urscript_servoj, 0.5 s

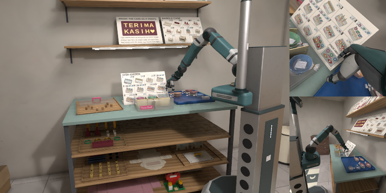R joints -8 40 101 -1 10, 688 109 110, 4 11 -99, 100 0 4, 50, tips 15 2 125, 15 92 126, 7 44 74. Torso joints 645. Base. Camera -766 1222 466, 84 -49 -22, -51 -86 -3
servoj([-0.1420, 0.6940, 1.7603, -0.0163, 0.1780])
rq_move(121)
set_thumb([0.015, 0.002, 0.125])
set_index([0.015, 0.092, 0.126])
set_middle([0.007, 0.044, 0.074])
set_torso([0.645])
set_base([0.000, 0.000, 0.0000])

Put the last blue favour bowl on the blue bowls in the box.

servoj([0.0667, 0.6578, 1.8557, -0.0704, 0.2508])
rq_move(120)
set_base([0.000, 0.000, 0.0002])
